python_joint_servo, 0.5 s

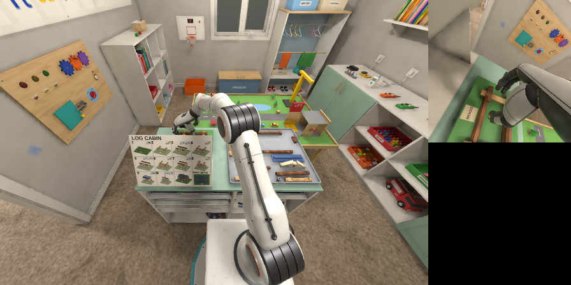R joints -19 45 73 27 58 -101, 689 349 95, 0 -1 -100, 19 98 -1, 63, tips 21 24 177, 34 109 178, 9 109 178, -14 57 94, -30 55 85. Torso joints 509. Base. Head 0 48. Camera 21 158 773, 67 0 -74, 0 -100 0
arm.servo_j([-0.332, 0.791, 1.279, 0.475, 1.010, -1.755])
arm.gripper.move(0.063)
arm.move_thumb(0.021, 0.024, 0.177)
arm.move_index(0.034, 0.109, 0.178)
arm.move_middle(0.009, 0.109, 0.178)
arm.move_ring(-0.014, 0.057, 0.094)
arm.move_little(-0.030, 0.055, 0.085)
torso.move(0.509)
base.move(0.000, 0.000, 0.000)
head.move(0.001, 0.837)

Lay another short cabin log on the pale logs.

arm.servo_j([-0.254, 0.713, 1.386, 0.519, 0.780, -1.455])
arm.move_thumb(0.021, 0.023, 0.177)
head.move(-0.001, 0.836)
